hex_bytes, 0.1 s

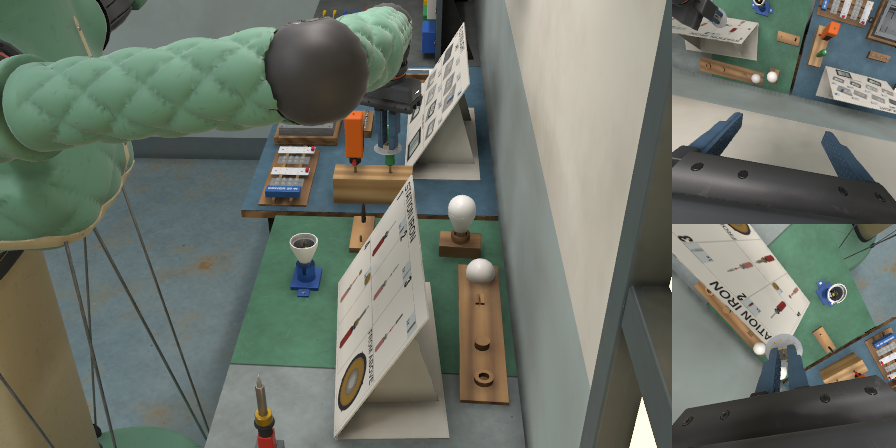R 68 676 1276, 1 100 0, -87 1 49, 11. L 262 398 1498, 0 100 0, 11 0 99, 110. Camera 1037, -2 56 83, 100 4 0

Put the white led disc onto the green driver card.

8198F28AA7F97FE76EFF2801802800800800800000
